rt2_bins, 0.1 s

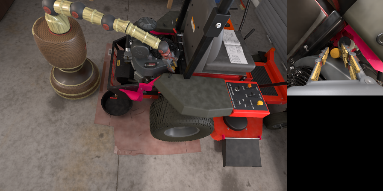R 993 -270 663, 53 5 -85, -51 -78 -37, 48. Camera 612 -1182 1727, 10 51 -86, 99 -1 11

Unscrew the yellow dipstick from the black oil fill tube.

0 126 127 128 149 131 95 200
